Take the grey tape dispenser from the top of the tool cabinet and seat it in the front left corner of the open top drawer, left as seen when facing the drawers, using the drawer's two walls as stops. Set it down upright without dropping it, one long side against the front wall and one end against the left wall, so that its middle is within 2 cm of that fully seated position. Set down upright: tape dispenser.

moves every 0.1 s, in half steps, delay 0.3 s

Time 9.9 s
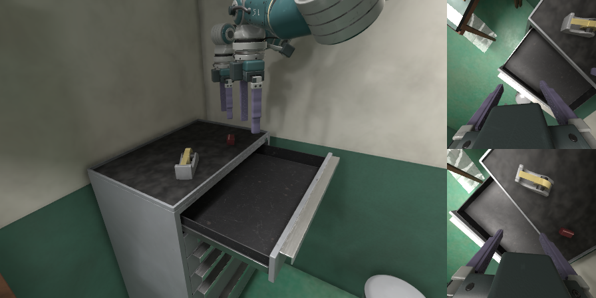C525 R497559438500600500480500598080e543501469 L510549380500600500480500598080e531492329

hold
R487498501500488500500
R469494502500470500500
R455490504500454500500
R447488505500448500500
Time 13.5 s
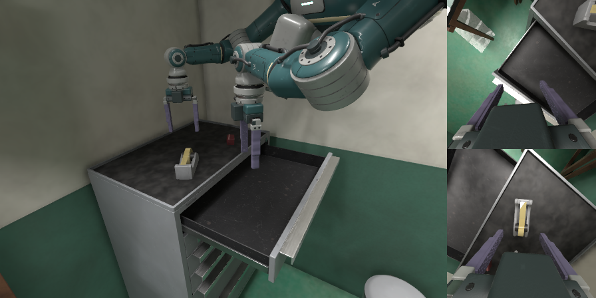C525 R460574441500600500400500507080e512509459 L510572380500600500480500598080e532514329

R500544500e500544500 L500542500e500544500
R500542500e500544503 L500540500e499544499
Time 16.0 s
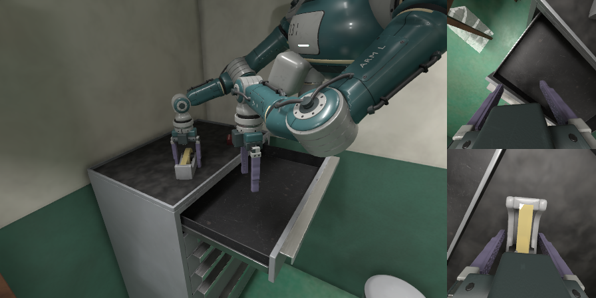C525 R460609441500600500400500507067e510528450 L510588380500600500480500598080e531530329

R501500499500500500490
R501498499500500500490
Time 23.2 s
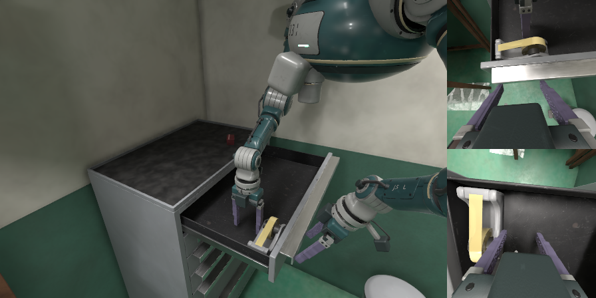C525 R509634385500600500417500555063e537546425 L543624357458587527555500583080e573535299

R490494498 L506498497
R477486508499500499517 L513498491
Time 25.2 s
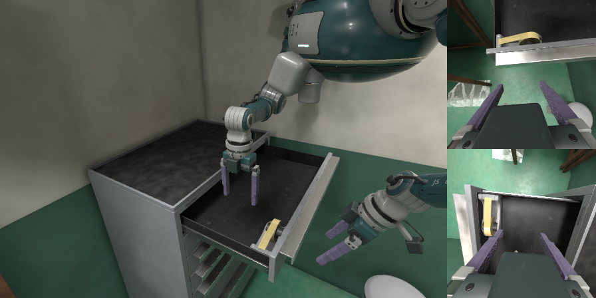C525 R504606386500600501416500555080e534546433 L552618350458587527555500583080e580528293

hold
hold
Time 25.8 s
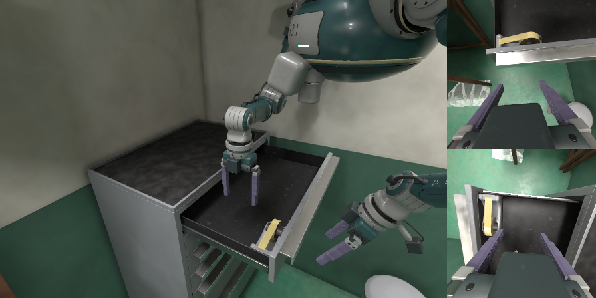C525 R505606386500600501416500555080e534546433 L552618350458587527555500583080e579528293

hold
hold
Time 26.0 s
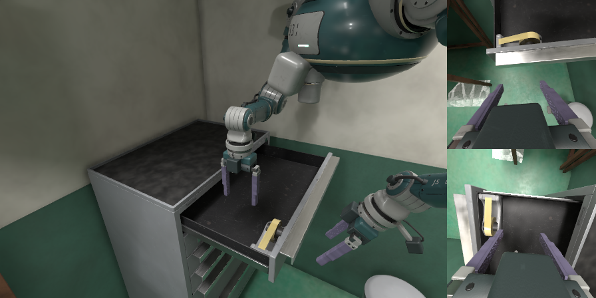C525 R505606386500600501416500555080e534546433 L552618350458587527555500583080e579528293

done
